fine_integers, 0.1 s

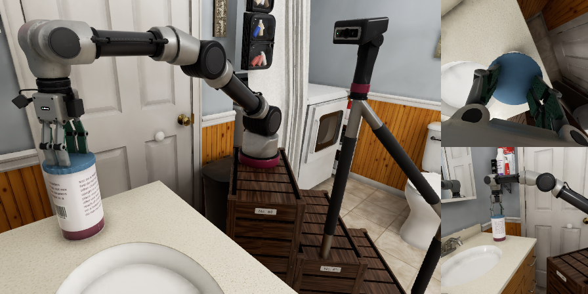R 759 452 221, 1 1 -100, 0 -100 -1, 64. Camera 356 990 477, 7 -92 -38, -100 -8 3
75856,45238,22112,-31364,-48,-106,6396

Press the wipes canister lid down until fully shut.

75941,45181,20356,-31388,-47,-62,6038
